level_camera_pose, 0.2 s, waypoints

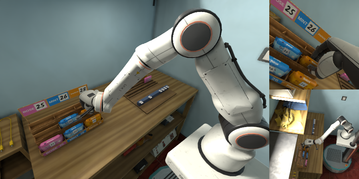R -268 567 555, -20 94 27, -63 -33 71, 22, tips 21 44 177, 33 87 178, 9 88 178, -14 61 80, -31 59 73. Base. Camera 1493, 2 59 81, 100 -4 0
R433642389480594527437467571022t500500500i500500500m500500500r500500500l500500500 B500500500

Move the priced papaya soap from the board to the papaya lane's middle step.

R433642389480594526437467571026t500498500i500502500m500502500l501500500
